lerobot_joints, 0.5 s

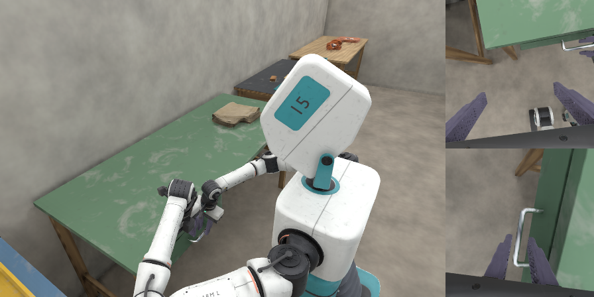R joints 70 9 -85 80 -121 84 -22, 513 7 741, 21 1 -98, 98 6 21, 30. L joints 88 58 -71 122 -91 102 65, 413 242 941, 17 1 -99, 2 -100 -1, 128. Torso joints 290. Base. Camera -64 632 1681, 51 -69 -52, -81 -58 -2
{"right_j1.pos": 70.1, "right_j2.pos": 9.5, "right_j3.pos": -85.2, "right_j4.pos": 80.4, "right_j5.pos": -120.7, "right_j6.pos": 83.5, "right_j7.pos": -22.2, "right_grip.pos": 23, "left_j1.pos": 88.0, "left_j2.pos": 57.8, "left_j3.pos": -70.9, "left_j4.pos": 122.3, "left_j5.pos": -90.7, "left_j6.pos": 101.6, "left_j7.pos": 64.5, "left_grip.pos": 100, "t1.pos": 290.0, "forward.pos": 0.0, "left.pos": 0.0, "turn_left.pos": 0.0}

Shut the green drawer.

{"right_j1.pos": 73.2, "right_j2.pos": 10.4, "right_j3.pos": -83.2, "right_j4.pos": 84.8, "right_j5.pos": -117.9, "right_j6.pos": 88.1, "right_j7.pos": -20.3, "right_grip.pos": 23, "left_j1.pos": 88.0, "left_j2.pos": 57.8, "left_j3.pos": -70.9, "left_j4.pos": 122.3, "left_j5.pos": -90.7, "left_j6.pos": 101.6, "left_j7.pos": 64.5, "left_grip.pos": 100, "t1.pos": 290.0, "forward.pos": 0.0, "left.pos": 0.0, "turn_left.pos": 0.0}
